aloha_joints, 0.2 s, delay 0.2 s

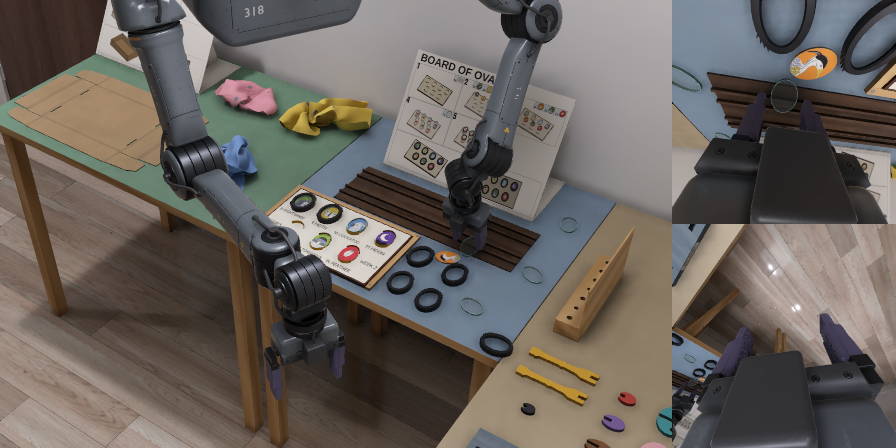R joints 19 -2 -7 78 1 -97 7, 537 -183 247, 0 0 -100, 0 -100 0, 94. L joints 17 54 -85 88 -40 -45 48, 152 384 44, -13 25 -96, -88 -47 0, 49. Torso joints 772. Base. Camera 1437 -554 1361, -70 33 -63, 43 90 0
[0.302, 0.939, -1.490, 1.538, -0.690, -0.780, 0.846, 0.52, 0.324, -0.040, -0.123, 1.364, 0.012, -1.690, 0.118, 1.00, 0.772, 0.000, 0.000, 0.000]

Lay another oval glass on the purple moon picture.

[0.313, 0.911, -1.515, 1.484, -0.674, -0.759, 0.855, 0.52, 0.324, -0.040, -0.123, 1.364, 0.012, -1.691, 0.117, 1.00, 0.772, 0.000, 0.000, 0.000]
